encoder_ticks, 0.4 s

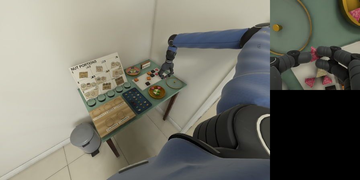R joints 100 71 -119 90 -71 3 36, 688 -681 851, 1 -1 -100, 30 95 0, 7, tips 0 -17 159, 15 12 161, -15 12 161. Torso joints 726. Base. Camera 126 -47 1541, 59 -32 -74, -47 -88 0
3189,2853,696,3069,1245,2078,2461,7,0,-17,159,15,12,161,-15,12,161,726,0,0,2048

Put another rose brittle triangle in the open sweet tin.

3178,2918,722,3255,1221,2013,2618,0,0,-14,157,15,8,159,-15,9,159,726,0,0,2048
